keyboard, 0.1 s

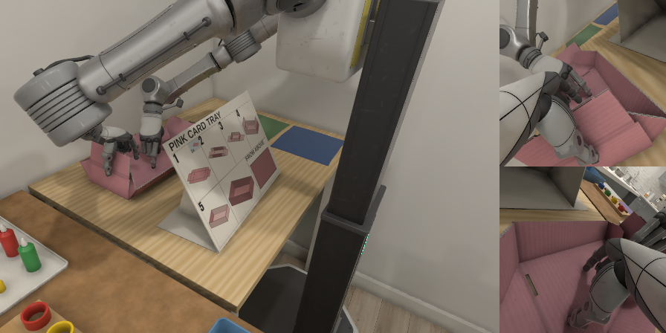R -276 612 977, 0 100 -1, 1 -1 -100, 53, tips 11 3 134, 16 97 136, 7 47 79, -11 44 70. L -339 560 845, 4 100 6, -49 7 -87, 59, tips 10 2 133, 16 -101 135, 7 -47 81, -11 -43 72. Base. Camera 630, 4 54 84, 100 -7 0

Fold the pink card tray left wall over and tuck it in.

R> z2 L> a3 r5 s5 i2 l1 x19 thumb 0 -1 0
